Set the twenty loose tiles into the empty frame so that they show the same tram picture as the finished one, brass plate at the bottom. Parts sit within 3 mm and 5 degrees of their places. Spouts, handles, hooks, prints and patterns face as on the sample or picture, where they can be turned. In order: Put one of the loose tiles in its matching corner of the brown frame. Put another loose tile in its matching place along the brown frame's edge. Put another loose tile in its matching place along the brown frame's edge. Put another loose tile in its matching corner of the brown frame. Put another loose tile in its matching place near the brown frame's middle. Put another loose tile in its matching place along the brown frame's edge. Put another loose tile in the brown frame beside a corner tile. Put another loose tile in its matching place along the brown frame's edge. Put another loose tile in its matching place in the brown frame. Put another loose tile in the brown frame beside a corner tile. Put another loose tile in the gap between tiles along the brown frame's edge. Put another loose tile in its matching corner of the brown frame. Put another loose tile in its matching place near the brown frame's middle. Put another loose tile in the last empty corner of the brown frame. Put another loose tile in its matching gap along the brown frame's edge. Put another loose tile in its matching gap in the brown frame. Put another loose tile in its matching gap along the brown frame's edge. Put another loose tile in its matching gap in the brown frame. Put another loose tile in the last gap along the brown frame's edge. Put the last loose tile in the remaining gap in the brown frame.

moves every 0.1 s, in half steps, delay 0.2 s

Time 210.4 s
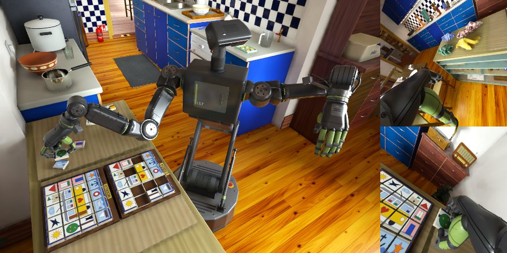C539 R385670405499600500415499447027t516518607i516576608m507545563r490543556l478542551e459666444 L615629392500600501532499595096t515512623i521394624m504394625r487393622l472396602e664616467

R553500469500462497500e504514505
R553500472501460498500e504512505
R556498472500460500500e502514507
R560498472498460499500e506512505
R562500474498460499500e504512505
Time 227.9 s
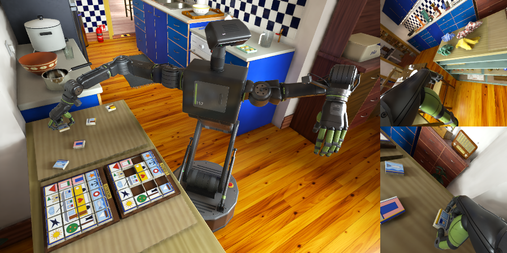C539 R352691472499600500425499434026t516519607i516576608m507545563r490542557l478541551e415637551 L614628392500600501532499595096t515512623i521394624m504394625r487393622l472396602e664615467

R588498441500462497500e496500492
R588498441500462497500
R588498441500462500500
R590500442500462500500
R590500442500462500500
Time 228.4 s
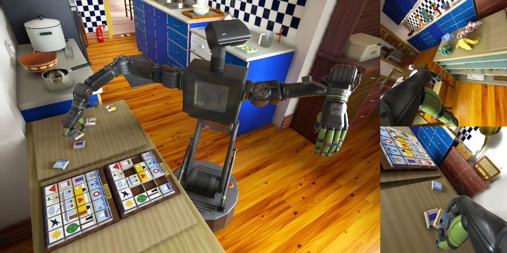C539 R376691457499600500453500412027t516519607i516576608m507545563r490543556l478542551e413637549 L614628392500600501532499595096t515512623i521394624m504394625r487393622l472396602e664615467

R587498443500464500500
R588498441500464497500
R588498441500462497500
R587498443500462500500
R587500443500462500500
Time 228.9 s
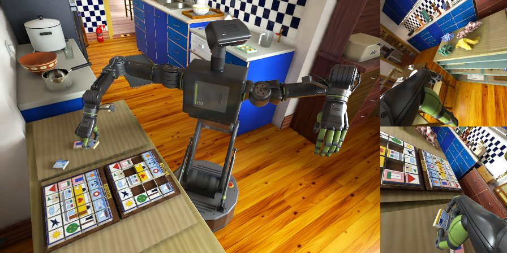C539 R400691441500600500485500401027t516519607i516576608m507545563r490543556l478542551e409635539 L614628392500600501532499595096t515512623i521394624m504394625r487393622l472396602e664615467

R590500442500462500500
R590500442500464500500
R587500443498464499500e489488424 Le500500500
R587502443498462499500
R583506445500464500500
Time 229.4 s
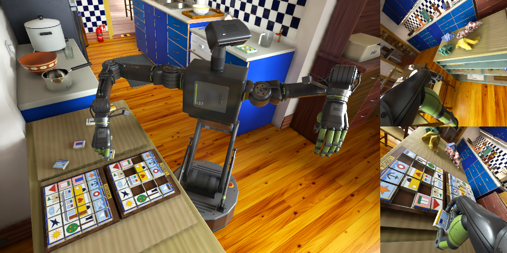C539 R424691426499600500520500402027t516519607i516576608m507545563r490543556l478542551e405633521 L614629392500600501532499595096t515512623i521394624m504394625r487393622l472396602e664615467

R574512453500470500500
R558512461500476500500
R538514476500484500500
R521512488498490499500
R507506498
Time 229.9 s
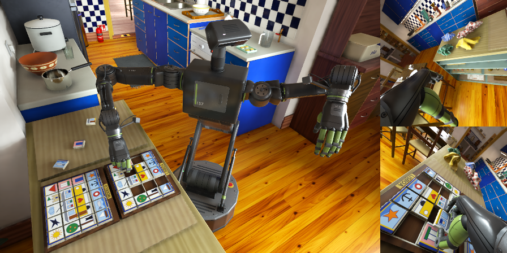C539 R443694413499600500547501412027t516519607i516576608m507545563r490543556l478542551e405633503 L615629392500600501532499595096t515512623i521394624m504394625r487393622l472396602e664615467

R500500500
hold
hold
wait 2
R498500503
hold
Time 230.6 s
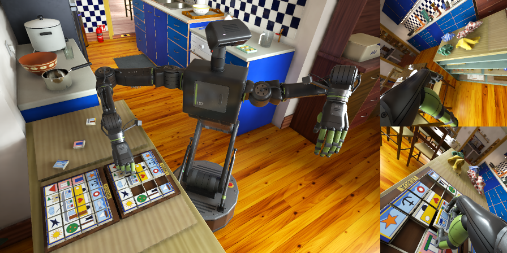C539 R445696412500600500549500413027t516519607i516576608m507545563r490543556l478542551e405633502 L615629392500600501532499595096t515512623i521394624m504394625r487393622l472396602e664615467

hold
R499498502
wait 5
R502506501
R503512500500498500500
R502514501
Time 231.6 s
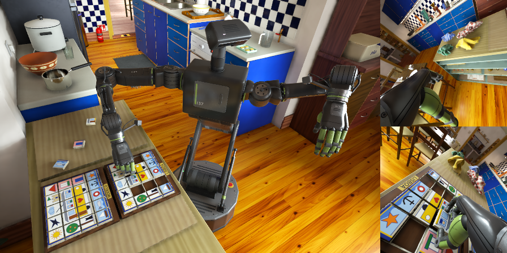C539 R444696413500600499549500413027t516519607i516576608m507545563r490543556l478542551e405633503 L614629392500600501532499595096t515512623i521394624m504394625r487393622l472396602e664615467

R500512500t501509497i501491497
Rt500503499i500497499
Rt499499500i500501500
Rt499497501i500503500
Rt499496503i499504502
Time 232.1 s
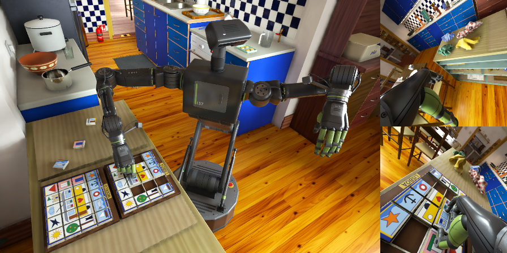C539 R445699413500600500550500413027t517518607i516576608m507545563r490543556l478542551e405634502 L614629392500600501532499595096t515512623i521394624m504394625r487393622l472396602e664615467

Rt500497502
hold
Rt500498501
hold
R499502502i500502501
R499500502
hold
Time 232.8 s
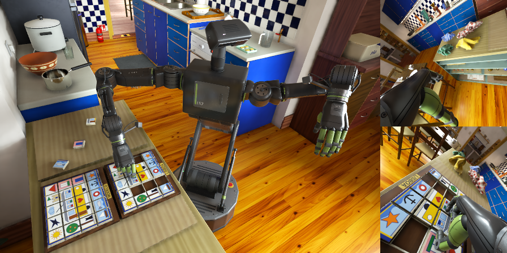C539 R445698413500600499550500413033t516514610i516580610m507545563r490543556l478542551e405634502 L615629392500600501532499595096t515512623i521394624m504394625r487393622l472396602e664615467

Rt500498500
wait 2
R499492502
R495482504
R478472513500502500500t500501500m500499502r500499502l500499501
R455470527500506500500i500499499m500498506r500497503l501498503
R433476540500508500500t500501499m500498507r500497504l501498506
R416482550500510500500m500499507r500499506l500499504
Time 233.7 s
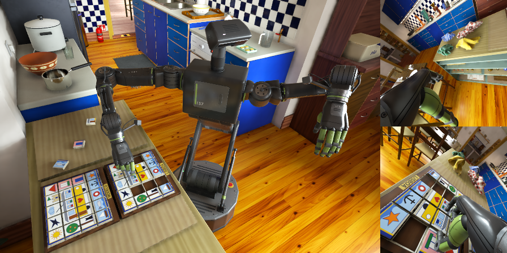C539 R442694415500600500549500413034t516513610i515581610m507545564r490542557l478541552e404633507 L615629392500600501532499595096t515512623i521394624m504394625r487393622l472396602e664615467

R407490556500510500500m500500506r500500505l500500502
R406496557500510500500r500500504l500500502
R407498556501510498500
R408500554501510498500r500500502
R408500554500510500500l501500501
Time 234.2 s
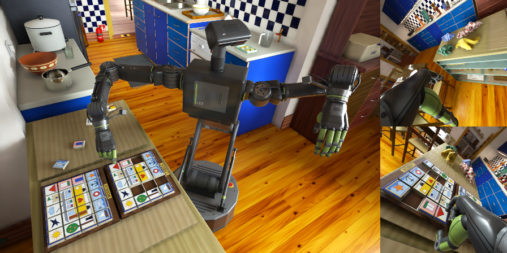C539 R419691428500600499541500409032t516514609i516580609m507543574r490540564l478540557e405634526 L614629392500600501532499595096t515512623i521394624m504394625r487393622l472396602e664615467

R407500556500510500500
R407500556502510501500l500500501
R408504554502510501500
R411510554500510500500l500499501
R412514552500510500500
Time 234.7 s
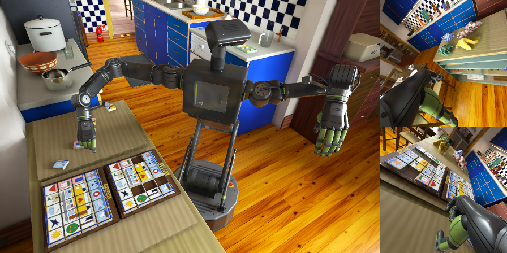C539 R394691443500600500532500405032t516514609i516580609m507543574r490540566l478540559e408634537 L614628392500600501532499595096t515512623i521394624m504394625r487393622l472396602e664615467

R425520544502508501500
R443524533502506501500
R466524519
R481518509499502502500
R493510502
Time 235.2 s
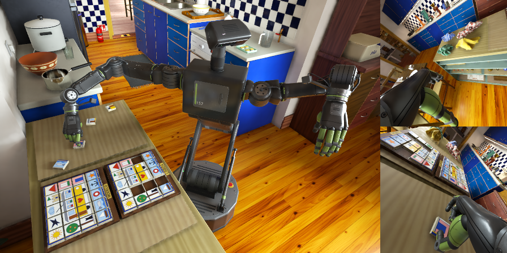C539 R375697455500600500525500403032t516514609i516580609m507543574r490540566l478539560e408634538 L614628392500600501532499595096t515512623i521394624m504394625r487393622l472396602e664615467

hold
hold
hold
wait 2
R502498497
hold
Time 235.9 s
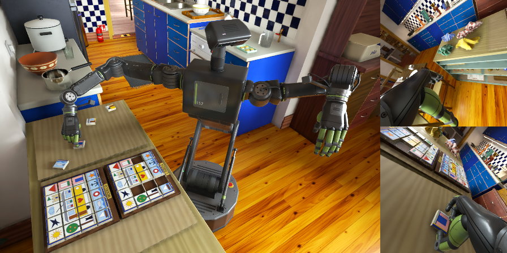C539 R373699456500600499525499403032t516514609i516580609m507543574r490540566l478539560e408635538 L614628392500600501532499595096t515512623i521394624m504394625r487393622l472396602e664615467

R501498496
hold
R501498498
hold
hold
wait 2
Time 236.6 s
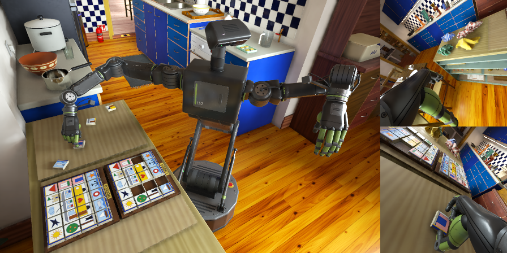C539 R374698456500600499525499403032t516514609i516580609m507543574r490540566l478539560e408635537 L614628392500600501532499595096t515512623i521394624m504394625r487393622l472396602e664615467

R500506500500502500500
R500512500
R501514498501502498500
R500512497
R498510499
R500508500
R501506498
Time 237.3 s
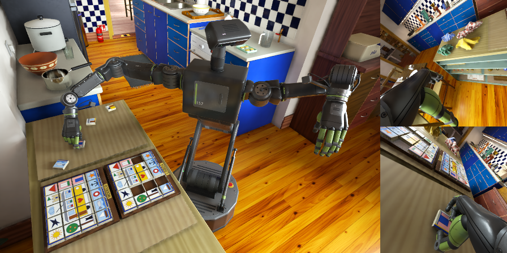C539 R374702456500600500523500403032t516514609i516580609m507543574r490540566l478539560e408635537 L614628392500600501532499595096t515512623i521394624m504394625r487393622l472396602e664615467

R501502498
hold
Rt501504498i501495498
Rt501505498
Ri501496499
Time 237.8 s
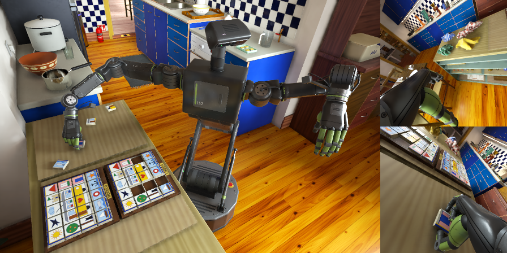C539 R374703456500600500523500403031t516515608i516579609m507543574r490540566l478539560e408635536 L614628392500600501532499595096t515512623i521394624m504394625r487393622l472396602e664615467

Rt500501499i500499499
Rt500505499i501495498m500500498r500500498l501501498
Rt500510498i501490497m500500497r500500497
Rt500511498i501490497m500500497l501500497
Rt501512497i501489497m500500497r500500497l501500498
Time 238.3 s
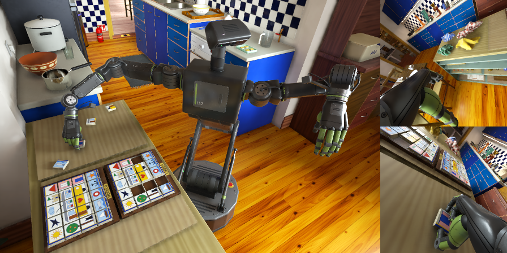C539 R374703456500600500523500403027t516518607i516576607m507543572r490540564l479540558e408635536 L614628392500600501532499595096t515512623i521394624m504394625r487393622l472396602e664615467

Rm500500497r500500497l500500498
Rm500500497r500500497l500500498
Rm500500497r500500497l500500498
hold
R500490500i502488496m500500497r500501497l500501498
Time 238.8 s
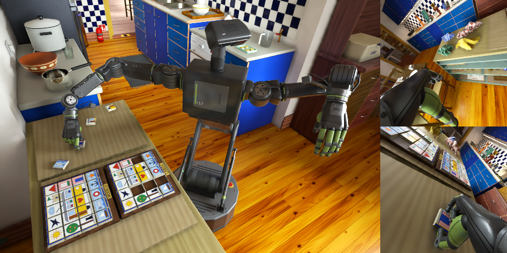C539 R374703456500600500523500403026t516519607i516576607m507543567r490540560l479540555e408635536 L614628392500600501532499595096t515512623i521394624m504394625r487393622l472396602e664615467

R504478498
R518464493500498500500
R537454487499496502500m500501498r500501499l500501498
R563456479500494500500
R586466471500490500500
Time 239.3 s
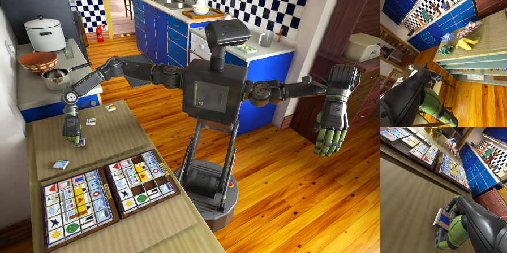C539 R377696454500600499524499403026t516519607i516576607m507544564r490541557l478541552e409634539 L614628392500600501532499595096t515512623i521394624m504394625r487393622l472396602e664615467

R597480467500490500500m500501499r499501499
R599490466501490498500
R601496468501488498500
R601498468500488500500
R599500466500490500500
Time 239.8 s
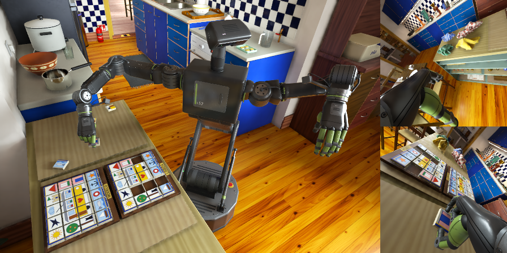C539 R402691446500600500533500406027t516519607i516576607m507545562r490542556l478541551e409634541 L614628392500600501532499595096t515512623i521394624m504394625r487393622l472396602e664615467

R599500466500490500500
R601500465500488500500
R599500466500488500500
R599504466501490498500
R597508467501490498500
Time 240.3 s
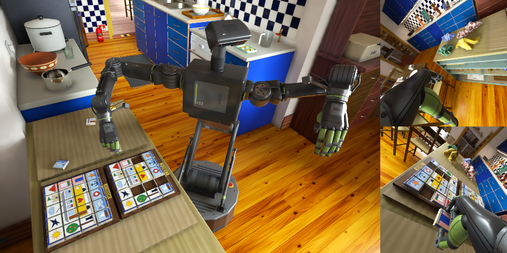C539 R429692437499600500543500410027t516519607i516576607m507545562r490542556l478541551e407635533 L614629392500600501532499595096t515512623i521394624m504394625r487393622l472396602e664615467

R583512472498490499500e490504446
R565514479498492499500e492500454
R542514486
R522512494500498500500
R508506499
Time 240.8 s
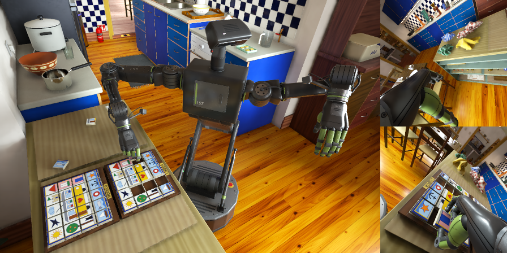C539 R449695431500600500549500413027t516519607i516576607m507545562r490542556l478541551e405636519 L615629392500600501532499595096t515512623i521394624m504394625r487393622l472396602e664615467

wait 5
R497500500
hold
hold
hold
hold
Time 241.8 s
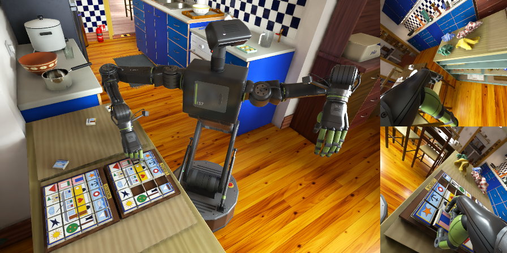C539 R450696431500600500550500413027t516519607i516576607m507545562r490542556l478541551e405636519 L615629392500600501532499595096t515512623i521394624m504394625r487393622l472396602e664615467

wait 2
R499504502500498500500
R497510500
R497514500
R499512502t500508498i501491498r500501500
R500506500t500503499i500497499r500501500
R500500500t500499500i500501500r500499500
Rt500497501i500503501r500499500
